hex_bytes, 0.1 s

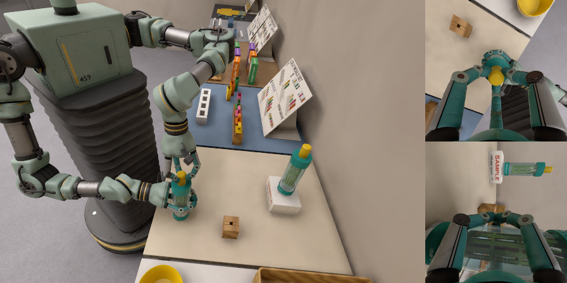R -18 648 397, 99 16 -3, 13 -86 -50, 3, tips 0 -9 142, 3 0 138, -13 7 140. L -57 507 388, 7 98 -21, -60 -13 -79, 20, tips 0 18 145, 16 -8 145, -15 -8 145. Base. Camera 1511, 5 68 73, 100 -7 0

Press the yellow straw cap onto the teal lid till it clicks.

800800800800800800EAB80080080080880380C7FD80480C800800800800800800F7780085083784F7C48677A87DA867800800800
